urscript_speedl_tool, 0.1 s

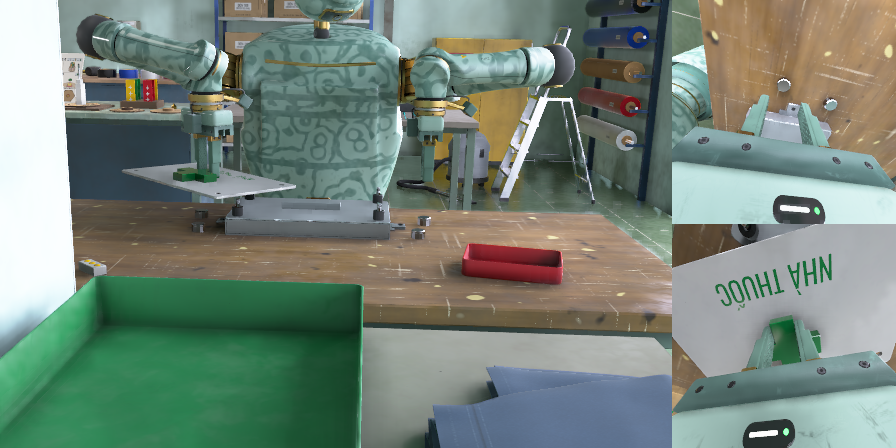R -251 262 1513, 1 100 1, 72 0 -70, 30. L 194 268 1555, 0 100 0, -4 0 -100, 42. Base. Camera 377, 1 24 97, 100 -2 0

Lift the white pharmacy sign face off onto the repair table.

speedl(in_tool([-0.207, -0.130, 0.003, -0.03, 0.01, 1.00]), a=5) # right
rq_move(210) # right
speedl(in_tool([0.000, 0.000, 0.000, 0.00, 0.00, 0.00]), a=5) # left
rq_move(158) # left
set_base([0.000, 0.000, 0.00])
